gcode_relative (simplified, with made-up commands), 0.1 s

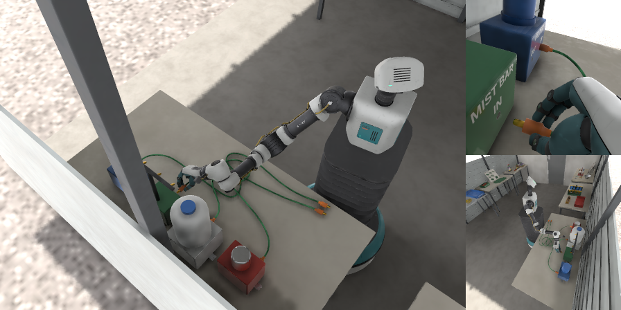R 543 -621 58, 42 -24 -88, -24 -96 15, 12, tips 16 33 124, 24 61 125, 6 59 125, -10 43 56, -22 42 51. Base. Camera 1235 59 1608, -50 -30 -81, -50 87 -2

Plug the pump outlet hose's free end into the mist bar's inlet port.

G91 G1 X4.3 Y-1.2 Z0.0 A0.1 B-0.3 C0.0 S0.1
